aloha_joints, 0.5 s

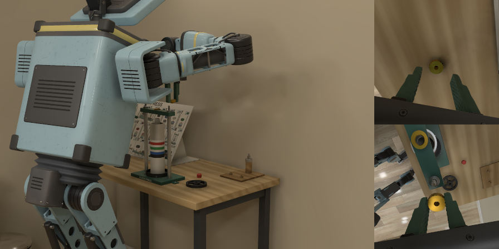R joints 122 40 -90 129 104 -91 -161, 339 -136 340, 0 0 -100, 94 -34 1, 27. L joints 99 42 -112 92 -99 62 99, 484 256 58, 0 0 -100, 71 -70 0, 49. Torso joints 470. Base. Camera -1302 -1256 570, 83 53 -16, 54 -84 0
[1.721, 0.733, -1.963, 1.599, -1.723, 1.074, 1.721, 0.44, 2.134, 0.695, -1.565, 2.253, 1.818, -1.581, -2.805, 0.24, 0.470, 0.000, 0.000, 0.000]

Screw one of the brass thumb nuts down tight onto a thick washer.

[1.721, 0.733, -1.963, 1.600, -1.724, 1.074, 1.722, 0.44, 2.114, 0.635, -1.558, 2.207, 1.804, -1.583, -2.903, 0.01, 0.470, 0.000, 0.000, 0.000]
